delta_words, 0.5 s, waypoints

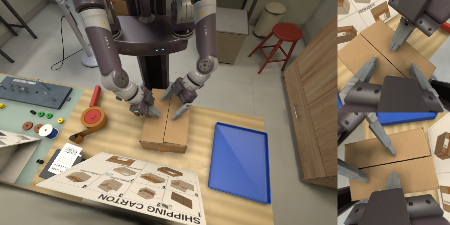R -58 555 299, 49 87 -7, -15 0 -99, 0. L -1 551 330, -57 77 -29, -44 1 90, 94. Base. Camera 680, -1 88 48, 100 1 0

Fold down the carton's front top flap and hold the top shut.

R left 44 up 19 away 12 tipnear 3 ccw 5 tipright 2 open 16 L right 1 down 7 tipaway 1 open 1 B500500500
